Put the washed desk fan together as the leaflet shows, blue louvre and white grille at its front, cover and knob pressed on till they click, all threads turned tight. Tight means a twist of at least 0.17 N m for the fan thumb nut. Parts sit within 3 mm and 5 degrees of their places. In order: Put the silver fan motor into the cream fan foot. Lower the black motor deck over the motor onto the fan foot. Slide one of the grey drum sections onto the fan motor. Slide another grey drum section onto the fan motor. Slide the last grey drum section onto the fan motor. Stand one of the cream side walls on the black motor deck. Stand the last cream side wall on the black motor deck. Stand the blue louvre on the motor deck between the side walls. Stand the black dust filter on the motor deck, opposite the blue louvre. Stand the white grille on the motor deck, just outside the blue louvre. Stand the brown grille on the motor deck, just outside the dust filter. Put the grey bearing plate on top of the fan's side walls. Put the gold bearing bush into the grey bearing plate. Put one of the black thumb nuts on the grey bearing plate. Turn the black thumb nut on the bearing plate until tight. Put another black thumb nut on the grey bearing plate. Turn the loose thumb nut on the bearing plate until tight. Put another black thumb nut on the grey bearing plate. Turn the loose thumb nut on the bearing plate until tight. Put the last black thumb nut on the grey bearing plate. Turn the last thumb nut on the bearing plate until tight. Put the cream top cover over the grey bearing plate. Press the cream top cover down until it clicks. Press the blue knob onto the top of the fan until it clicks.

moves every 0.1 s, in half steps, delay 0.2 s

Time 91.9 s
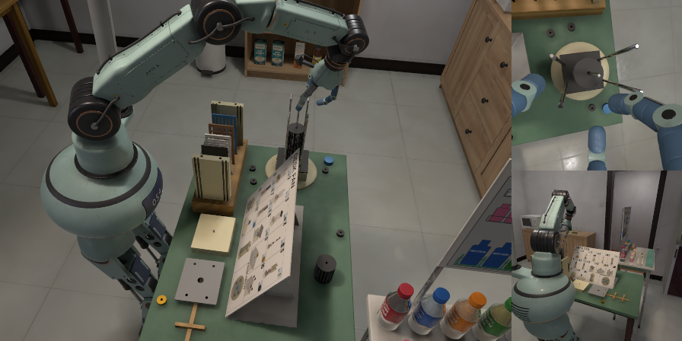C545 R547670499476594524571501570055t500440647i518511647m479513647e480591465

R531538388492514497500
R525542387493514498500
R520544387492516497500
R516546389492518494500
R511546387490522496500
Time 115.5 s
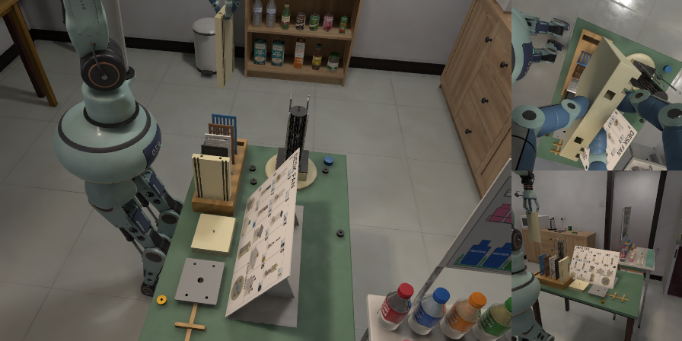C545 R484612526500600500599500489029t500484647i522514647m478514647e400551500

R599468453497420500500
R606484449497422500500
R607494450499422499500
R605506450499420499500
R600518452499420499500
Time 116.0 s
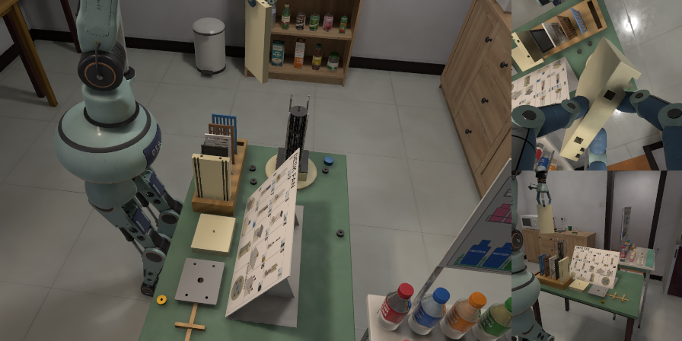C545 R507604514500600501584500554029t500484647i522514647m478514647e419554503

R596532453499420499500
R587542455499424499500
R569554465499438499500
R549560476497456497500
R524548488499476499500
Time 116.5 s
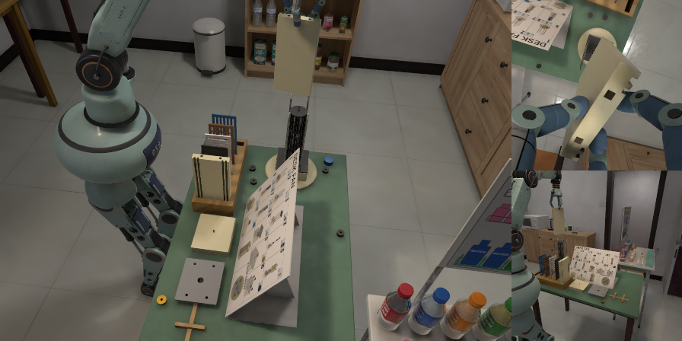C545 R534613501499600501522500598029t500484647i522514647m478514647e449568501

R507532496
R500514500
R499504501
hold
hold
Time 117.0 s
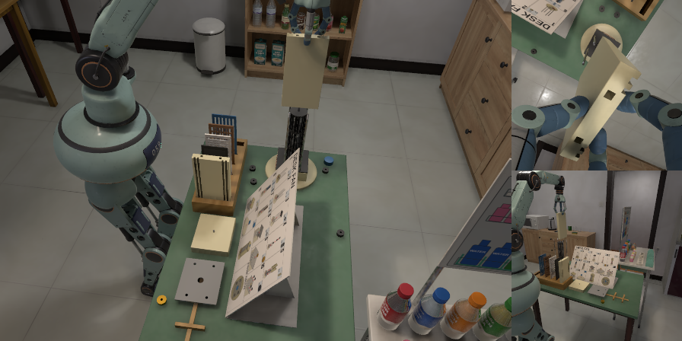C545 R537620499500600500511500599029t500484647i522514647m478514647e451569500

R501500499
R500502494
R497504491
R497504491
R499504490
R499504490
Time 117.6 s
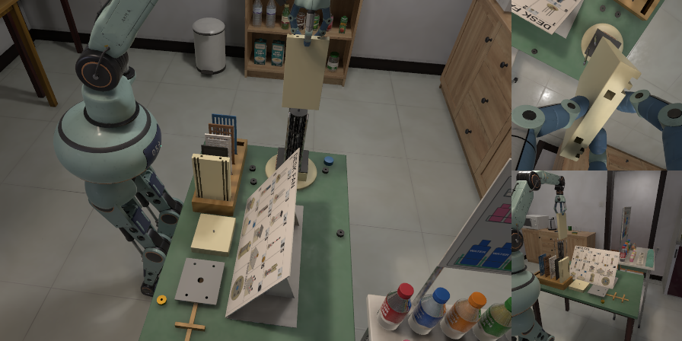C545 R537621498500600500512500599029t500484647i522514647m478514647e450569500

R499504490
R499504490
R499506493
R499508499499498499500
R499508501
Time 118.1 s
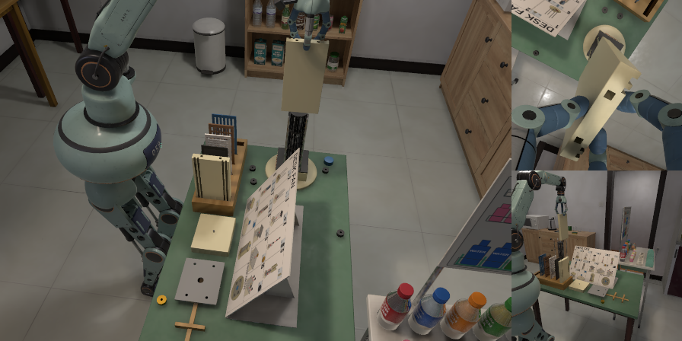C545 R536622496500600500512500599029t500484647i522514647m478514647e450569499

R499508501500500500500
R500510500
R500498500500500500500t500503500i499498500m501498500
R500498500t500506500i499496500m501496500
Rt500509499i498495499m502494500
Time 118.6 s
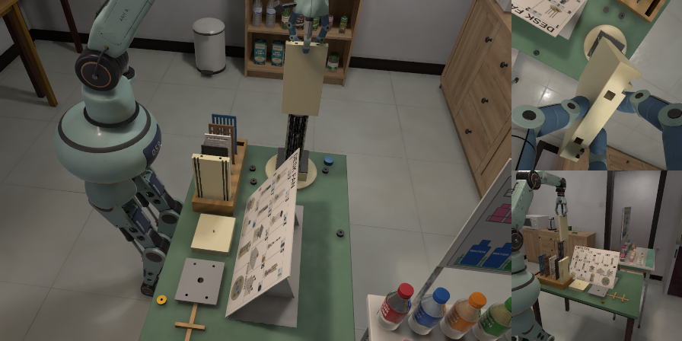C545 R536624496500600500511500599029t500484647i522514647m478514647e449568499

Rt500513497i497493498m503492499
Rt500515494i496491496m505490497
Rt500517491i495489495m506488495
R500500500
R500490500
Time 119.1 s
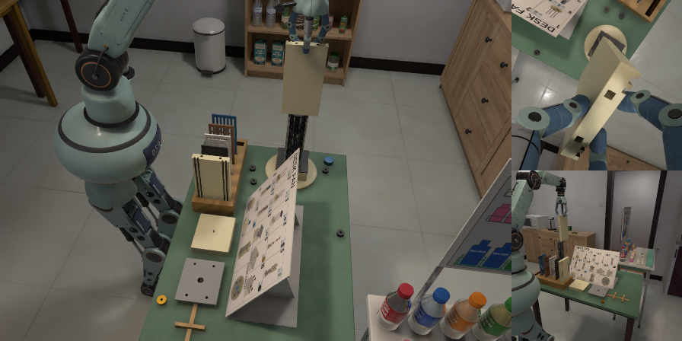C545 R536624495500600500511500599030t500484649i522515647m477515648e449568499

R500480500
R500482500
hold
hold
hold
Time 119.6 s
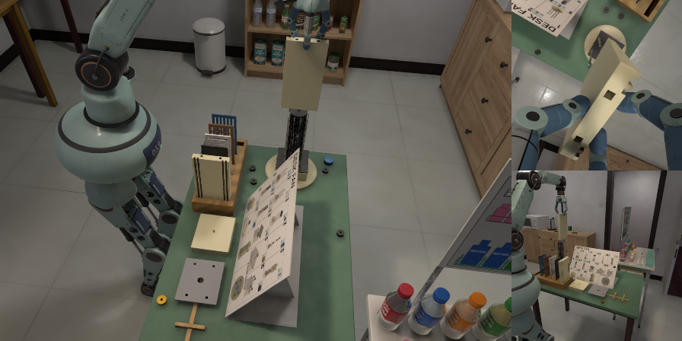C545 R536621496500600500511500599030t500484648i522515646m478515647e450569499

R503500511501500501500
R504500521504500502500
R502500517504500502500
R500498506501500501500
hold
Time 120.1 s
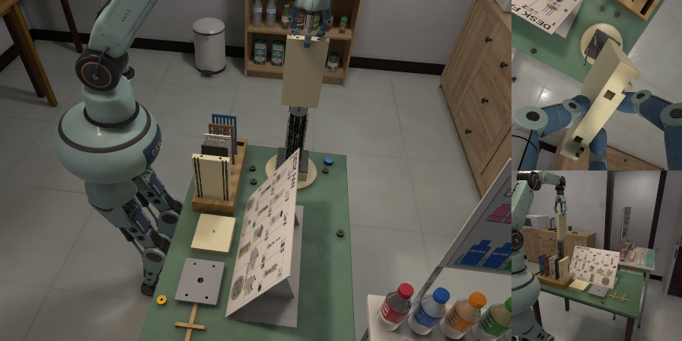C545 R537621499499600502511498599030t500484648i522515646m478515647e451569500

hold
R500498497494498500500
R499496496489498497500
R499498499492498497500
hold
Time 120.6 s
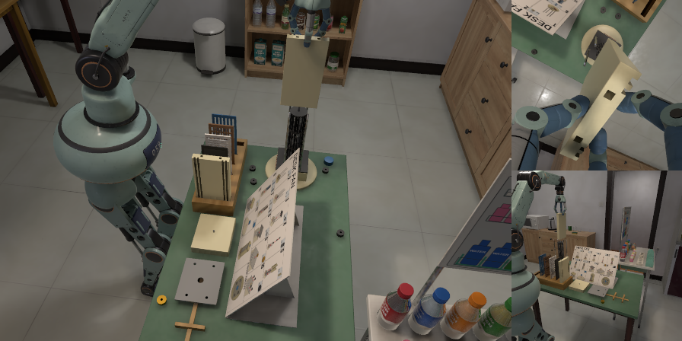C545 R537621498500600498510502599030t500484648i522515646m478515647e450569500

hold
R501498499
hold
hold
R499502496
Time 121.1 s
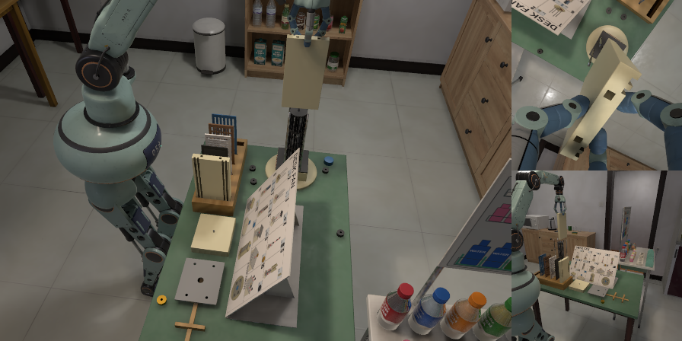C545 R537621498500600496509504599030t500484648i522515646m478515647e450569501

R497504491
R499504490
R499502490
R499502490
R500504489
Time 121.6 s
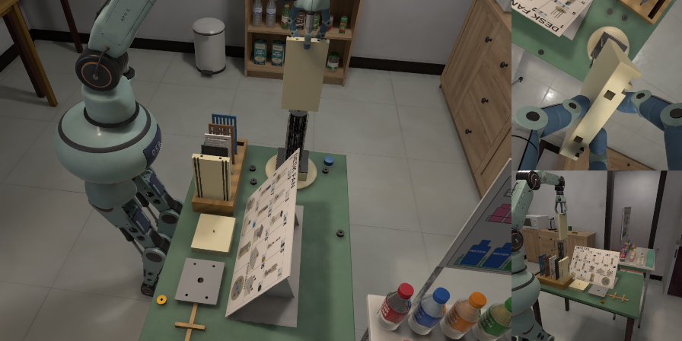C545 R537622496500600496509504599030t500484648i522515646m478515647e450569500

R499506490
R499506496
R500506500
R500510500
R500510500
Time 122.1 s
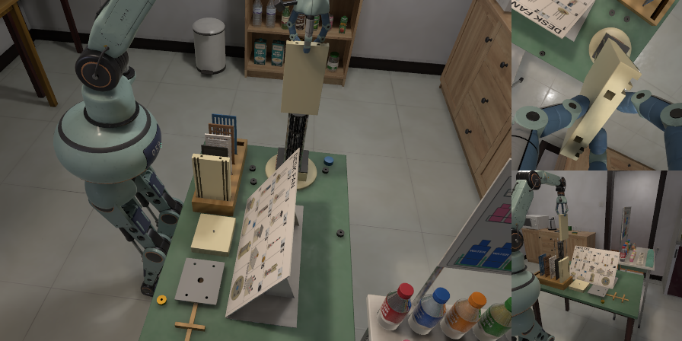C545 R536623494500600496509504599030t500484648i522515646m478515647e449568499

R501508499
R503508497501500501500
R504506493
R506504492503500503500
R507506493
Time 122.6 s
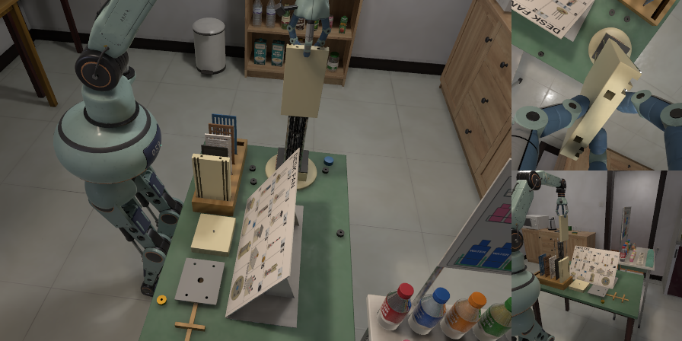C545 R537626493500600497509503600030t500484648i522515646m478514647e450569499

R507508493501500501500
R503508497
R500508500
R500510500
R500510500
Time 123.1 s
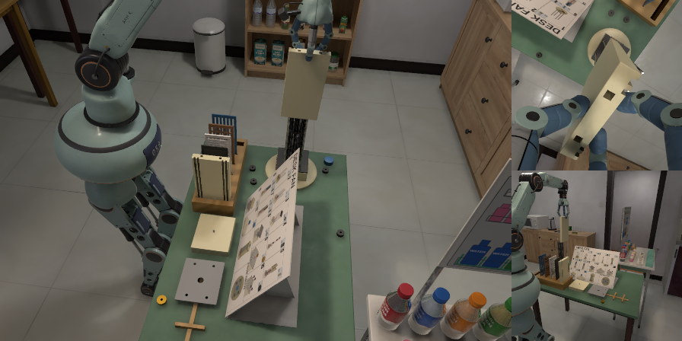C545 R538628492498600498509502600030t500484648i522515646m478514647e453571498

R500510500
hold
hold
R500500500
R499506501
R496514504499498499500
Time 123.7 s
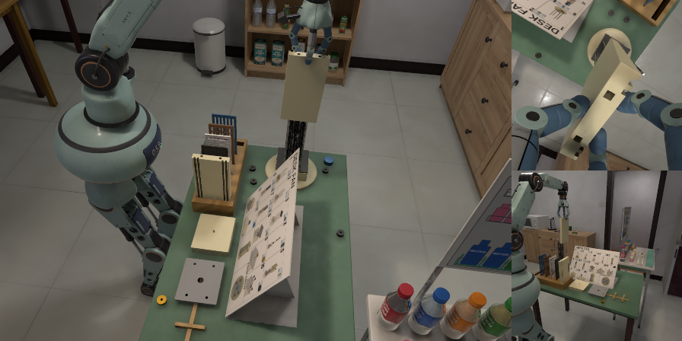C545 R538630492498600498509502600030t500484648i522515646m478514647e452571498

R493524510497498497500
R490536512496500496500
R493558510
R498578504
R500590500
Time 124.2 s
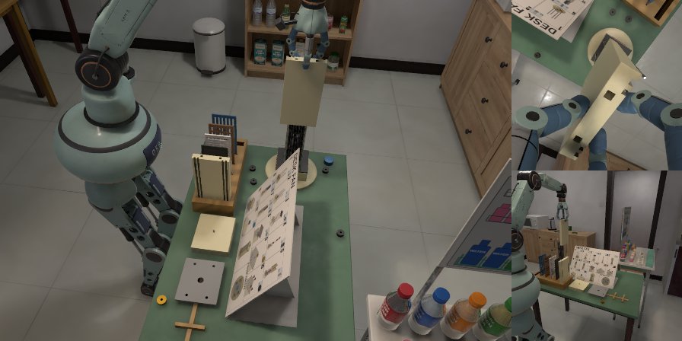C545 R537636494500600497509503600030t500484648i522515646m478514647e450569499

R500596500
R499598499
R500596500
R500594500
R500588500t500504497i499495501m502497499
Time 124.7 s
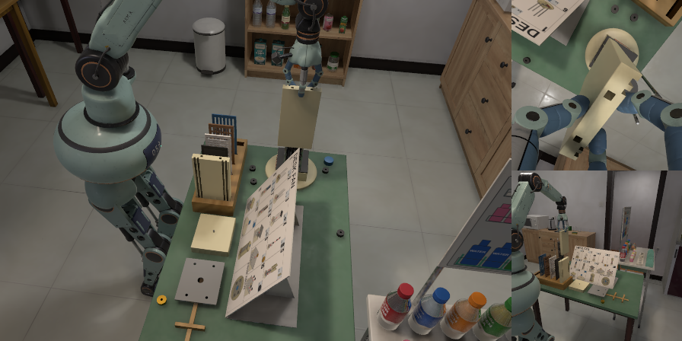C545 R536660494500600496509504600030t500484648i522515646m477514647e453571499

R499570499t500506495i499493502m503495499
R499550499t500509494i498490502m504494499
R500532497t500512493i497488500m505492498
R500522497t500515492i497486497m507490497
Rt500518492i497484494m507489496
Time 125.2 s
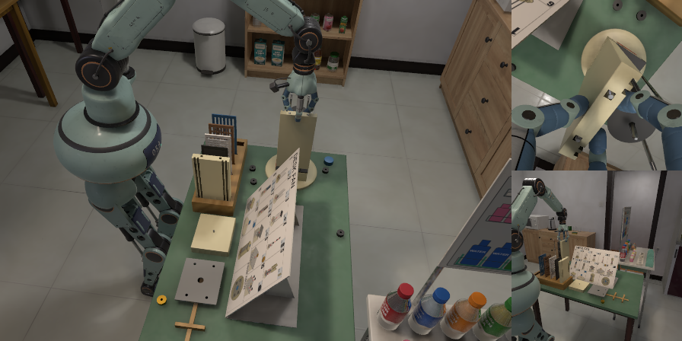C545 R536682495500600496509504600031t500483647i522515648m477514647e460577499

hold
Rt500504500i500497497m501498499
Rt500506500i499495497m501497499
Rt500495500i508502499m490504500
Rt500490497i513504500m489504499
Ri515504500m489503498
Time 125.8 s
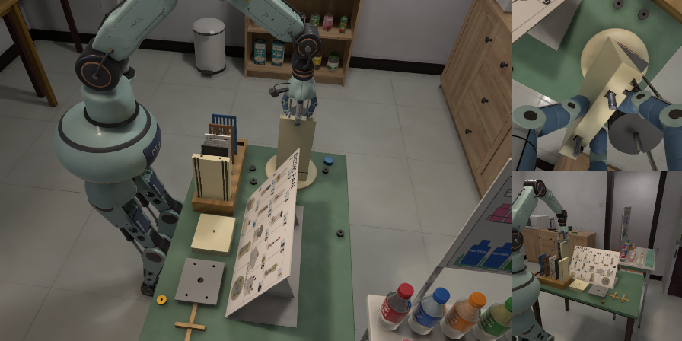C545 R536685495500600496509504600031t500484648i522516647m478515647e461578499

R500500500t500488497i517505500m490504499
Rt500493500i507503501m497502500
Rt500497502i498500501m501501501
Rt500501502i493498500m503499501
Rt500502501i493497499
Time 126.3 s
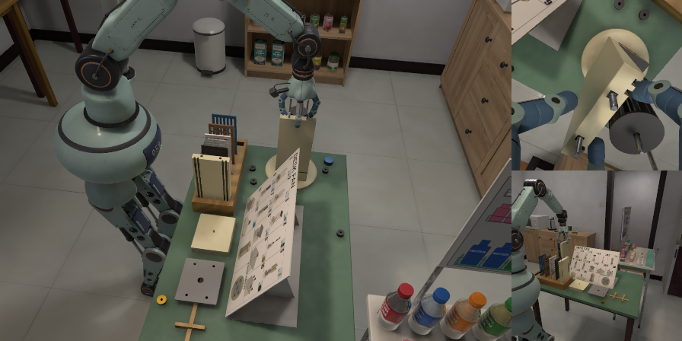C545 R536685494500600496509504600062t500469645i540522647m465520646e461578499

Rm501499500
Rt500501500
hold
hold
R499468499499504501500
R496440498500512500500
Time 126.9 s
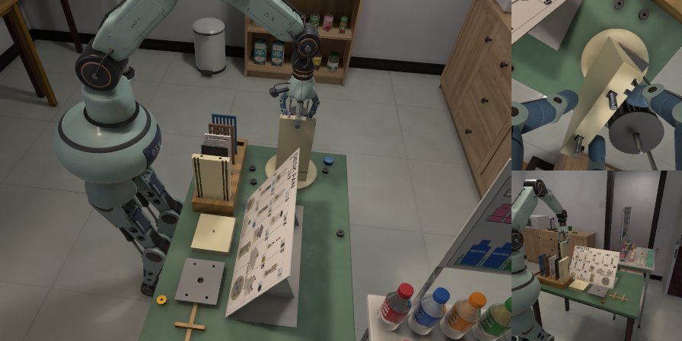C545 R536685494500600496509504600053t500472647i533519647m468519647e461578499

R492440497500540500500
R486454494500568500500
R483468491501580499500
R479476490501582499500
R473480487500582500500
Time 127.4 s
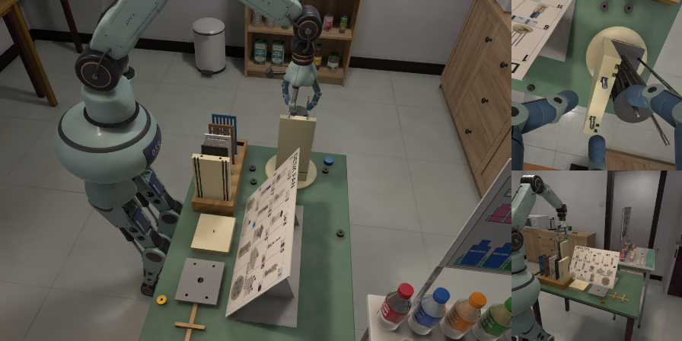C545 R533671493499600496551504586053t500472647i533519647m468519647e454572498

R466480485499582499500
R457478481499582499500
R446478472501582499500
R433482464501582499500
R419486458500584500500
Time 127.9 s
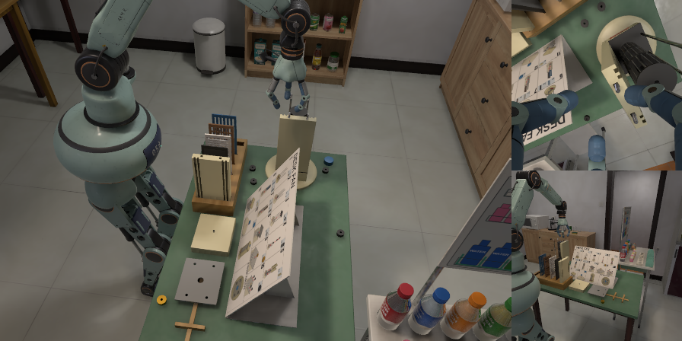C545 R523665488498600497597502525053t500472647i533519647m468519647e445566497

R409494454500584500500
R405506452500580500500
R398516448500582500500
R397522446500582500500
R402524449500580500500
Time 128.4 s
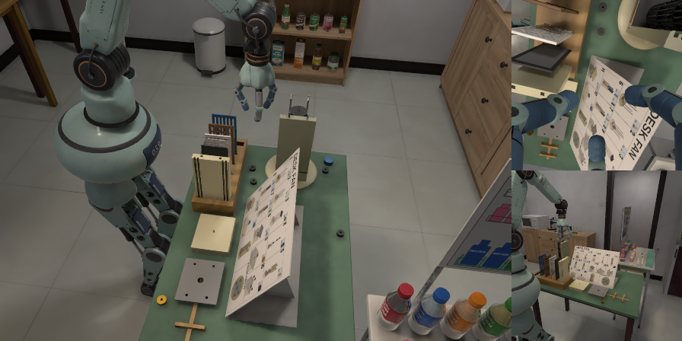C545 R498665475498600499586501448053t500472647i533519647m468519647e427557494

R412528454500582500500
R429528463499580499500
R444532470499580499500
R460544478500582500500
R471554484500576500500
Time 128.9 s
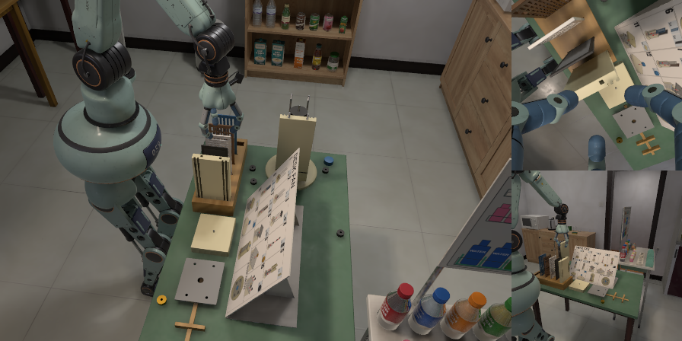C545 R475673464500600500525500403053t500472647i533519647m468519647e416554494

R483564491499546501500
R494564497499516501500
R500542500
R500514500499500499500
hold
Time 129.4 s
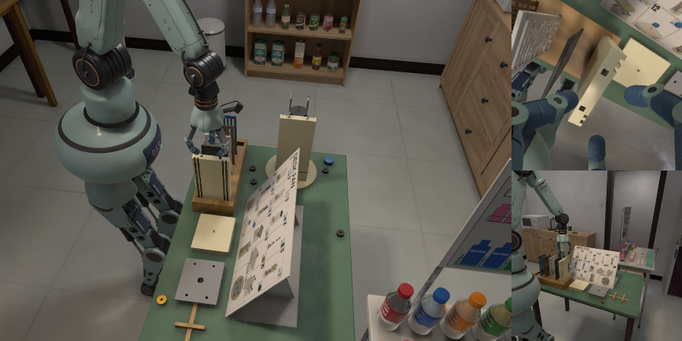C545 R471688462499600500487500401053t500472647i533519647m468519647e423556489

hold
R500514500
R500528500500498500500
R501538501
R501542501
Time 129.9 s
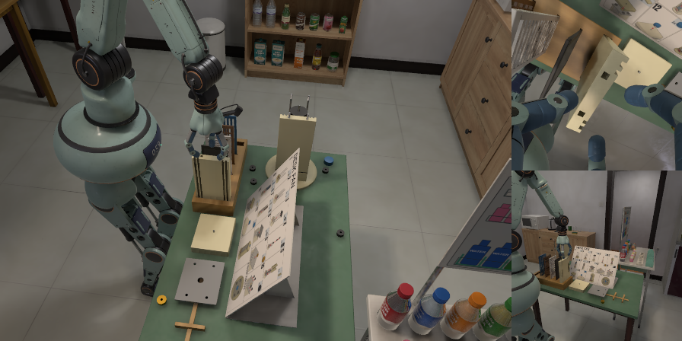C545 R471691462500600500488500401053t500472647i533519647m468519647e427558487

R500532500
R500520500
R500510500
hold
hold
